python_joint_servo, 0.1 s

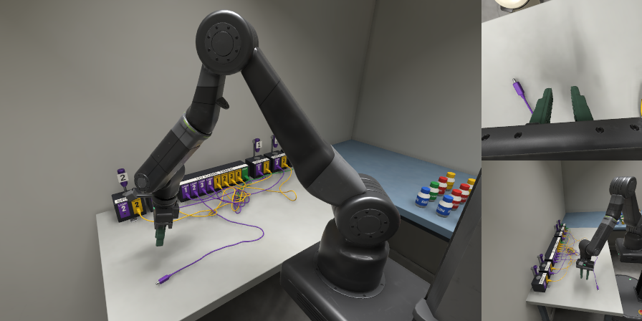R joints -47 48 89 13 32 -42, 446 367 79, 5 23 -97, 98 -19 0, 27. Torso joints 495. Base. Camera -173 452 585, 78 -48 -40, -53 -85 -2
arm.servo_j([-0.828, 0.830, 1.554, 0.232, 0.559, -0.734])
arm.gripper.move(0.027)
torso.move(0.495)
base.move(0.000, 0.000, 0.000)

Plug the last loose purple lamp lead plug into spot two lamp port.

arm.servo_j([-0.890, 0.831, 1.590, 0.259, 0.568, -0.913])
